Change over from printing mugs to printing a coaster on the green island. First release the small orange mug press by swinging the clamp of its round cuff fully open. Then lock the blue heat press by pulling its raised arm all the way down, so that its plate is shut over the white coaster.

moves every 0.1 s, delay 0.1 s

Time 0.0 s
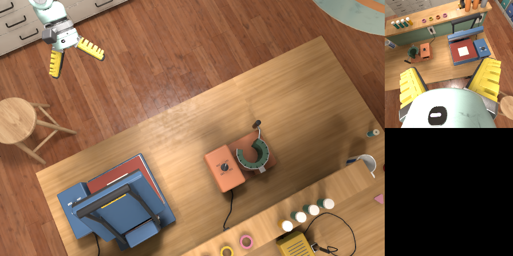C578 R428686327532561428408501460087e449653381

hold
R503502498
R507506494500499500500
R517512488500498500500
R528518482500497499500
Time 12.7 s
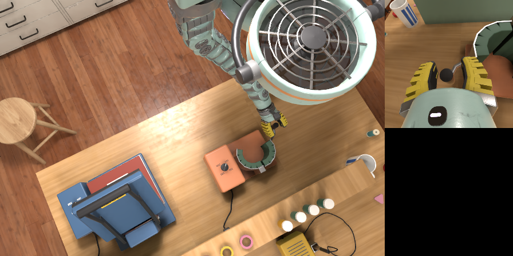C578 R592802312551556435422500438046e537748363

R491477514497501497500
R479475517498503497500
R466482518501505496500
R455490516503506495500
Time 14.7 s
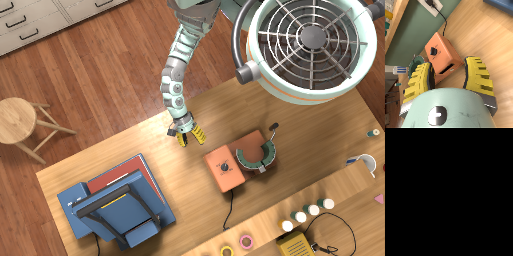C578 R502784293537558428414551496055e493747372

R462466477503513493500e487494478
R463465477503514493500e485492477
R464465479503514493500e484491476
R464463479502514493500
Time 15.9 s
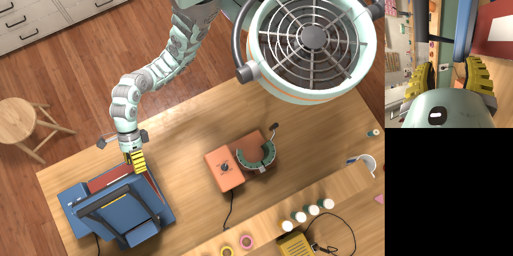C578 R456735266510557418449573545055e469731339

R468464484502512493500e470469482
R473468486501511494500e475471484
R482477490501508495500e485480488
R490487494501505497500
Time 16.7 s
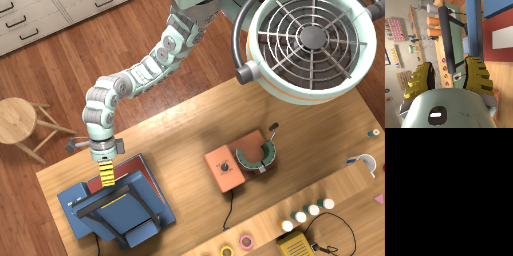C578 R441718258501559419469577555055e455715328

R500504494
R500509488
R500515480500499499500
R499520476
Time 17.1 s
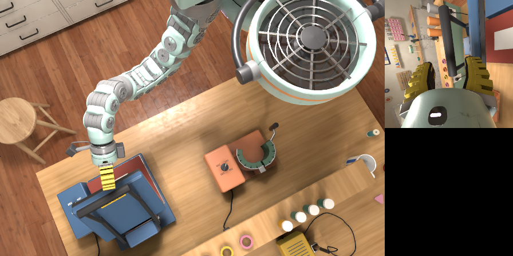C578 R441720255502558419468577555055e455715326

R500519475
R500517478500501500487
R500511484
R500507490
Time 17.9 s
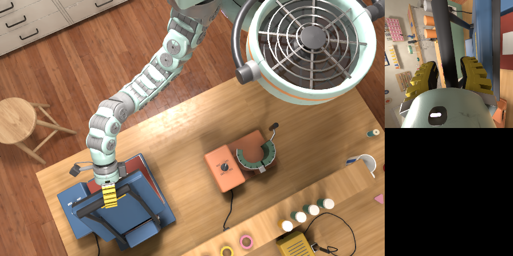C578 R442729243502559419469577555044e458716318

R500501499500500500460
R500500500500500500460
hold
hold
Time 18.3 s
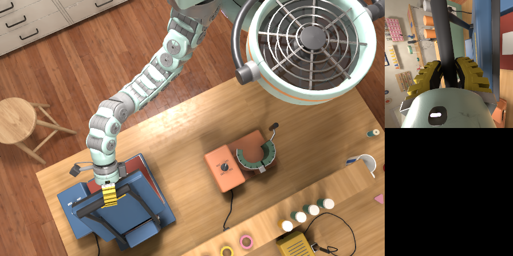C578 R442730243502559419469577555025e458716318

hold
R501500499
hold
hold
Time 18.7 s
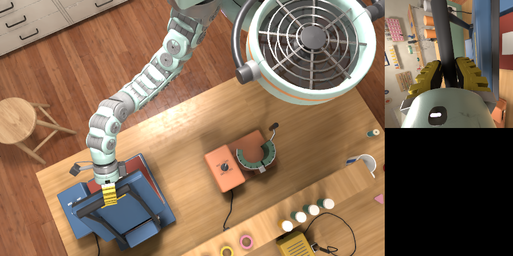C578 R441730243502558419469577555023e458716318

R498503502
R495506508
R490513518
R485519526
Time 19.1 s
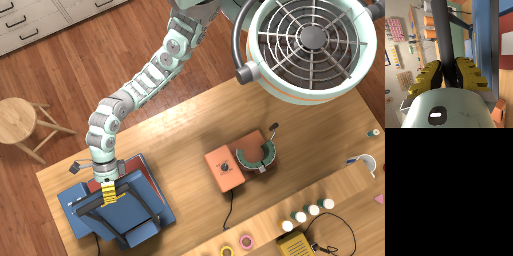C578 R440731245502558418469578554022e458717320

R483525530
R482529532
R482532532
R483534530502500501500
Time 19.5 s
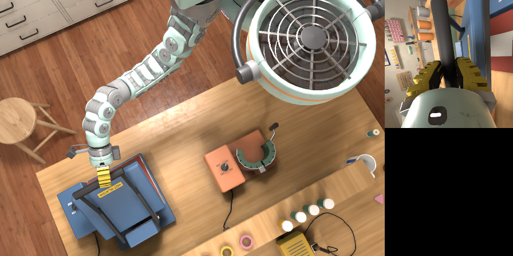C578 R433740258502557418469578554024e455723331

R485537528
R486539527
R488540524501500501500
R489540522501500501500
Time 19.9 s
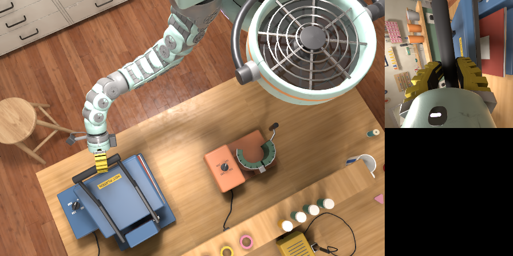C578 R426755269501557418469578554025e454730341

R490541520
R491541517502500501500
R493538514
R495533511
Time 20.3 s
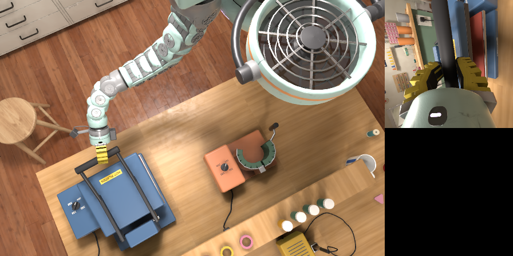C578 R421772277501557418469578554026e454735345

R497528508
R498525506502500501500
R499522504
R499518503
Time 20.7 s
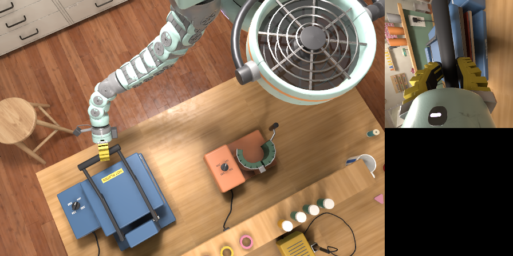C578 R420783280501557418469578554026e452737344

R500513502502501501500
R501508501
R501505501
hold
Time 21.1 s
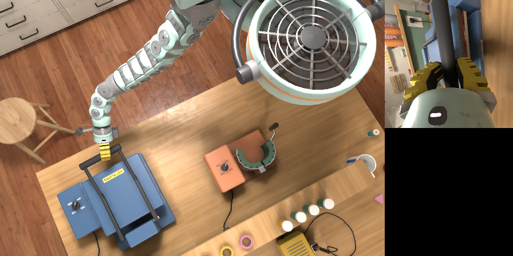C578 R419787281500557418469578555025e450736343

hold
R501505501502500500520
hold
hold
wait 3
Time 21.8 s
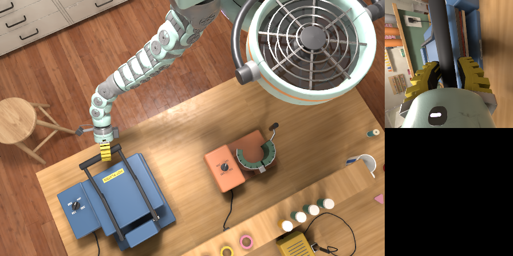C578 R420788282500558419469577556037e450736343

hold
hold
R500499501500500500509
R499496505
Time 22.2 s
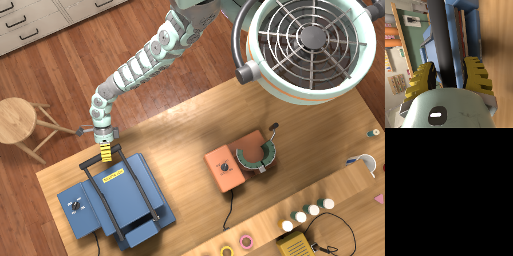C578 R420788281500559419469577556050e450736343

R499493510499500500518
R500486518
R501480525500500500526
R501475527
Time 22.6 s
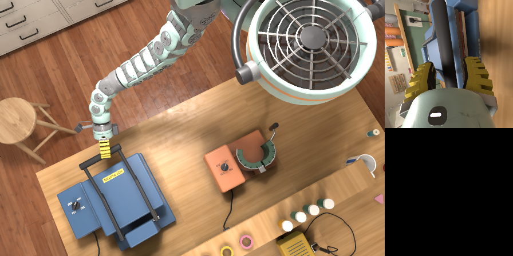C578 R419784286499558419469577555056e452738348

R501473526500499500520
R500472525
R500473521499499499507
R500479516
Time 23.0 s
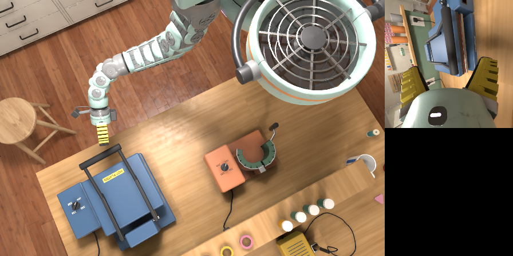C578 R419772297499559419468576556084e455737360

R501487511
R500493505
hold
hold
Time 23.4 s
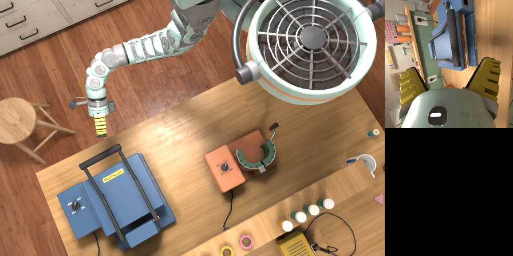C578 R420766302500558419468577555087e455735365

hold
hold
hold
hold
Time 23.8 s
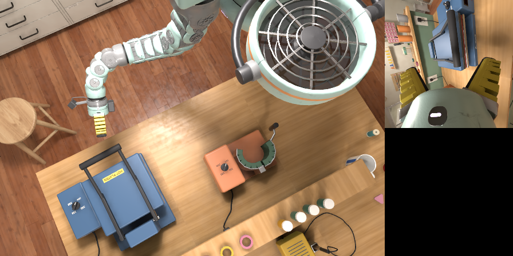C578 R419766302500558419468577555087e455735365

hold
hold
hold
hold
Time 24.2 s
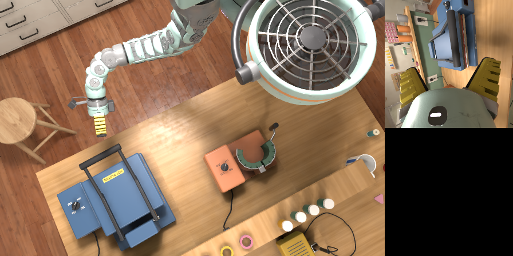C578 R419766302500558419468577555087e455735365

done
